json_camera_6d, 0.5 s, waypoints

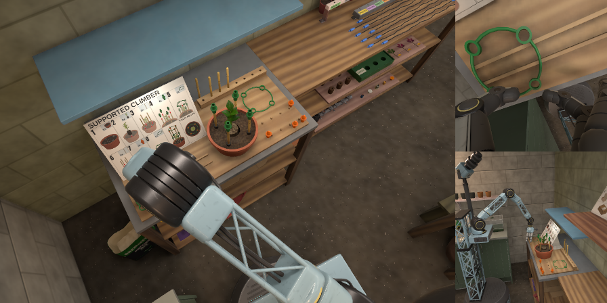R -265 182 1199, 3 43 90, 99 -12 2, 40, tips 0 -33 158, 30 124 157, 0 31 160, -30 123 158. Base. Camera 2051, -3 -43 -90
{"arm": {"position": [-0.265, 0.182, 1.199], "rotation": [-0.119, -0.895, 0.430, 0.992, -0.121, 0.024], "gripper": 0.040, "thumb": [0.000, -0.033, 0.158], "index": [0.030, 0.124, 0.157], "middle": [0.000, 0.031, 0.160], "ring": [-0.030, 0.123, 0.158]}, "base": [0.000, 0.000, 0.000]}

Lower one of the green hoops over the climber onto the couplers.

{"arm": {"position": [-0.255, 0.188, 1.216], "rotation": [-0.128, -0.890, 0.438, 0.991, -0.127, 0.030], "gripper": 0.040, "thumb": [0.000, -0.033, 0.158], "index": [0.030, 0.124, 0.158], "middle": [0.000, 0.031, 0.160], "ring": [-0.030, 0.126, 0.156]}, "base": [0.000, 0.000, 0.000]}
